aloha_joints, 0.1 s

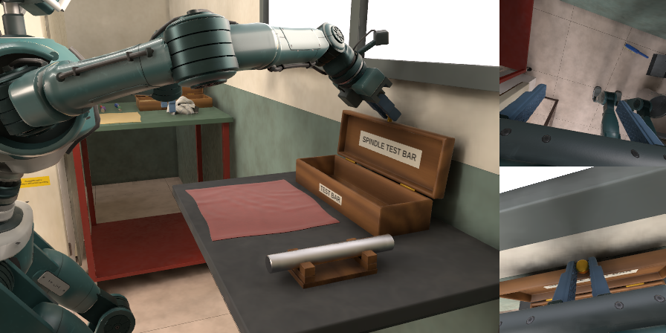R joints 110 43 -108 75 -108 50 -135, 707 -304 185, 76 -4 -65, -6 -100 0, 20. L joints 86 -21 68 103 89 110 99, 408 408 122, 0 0 -100, 0 -100 0, 110. Torso joints 343. Base. Camera 112 -974 328, 37 88 -29, 92 -39 -1
[1.500, -0.374, 1.192, 1.801, 1.555, 1.929, 1.725, 1.00, 1.917, 0.747, -1.882, 1.302, -1.880, 0.875, -2.354, 0.18, 0.343, 0.000, 0.000, 0.000]

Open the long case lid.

[1.501, -0.373, 1.192, 1.800, 1.555, 1.929, 1.725, 1.00, 1.907, 0.735, -1.880, 1.279, -1.876, 0.866, -2.364, 0.16, 0.343, 0.000, 0.000, 0.000]
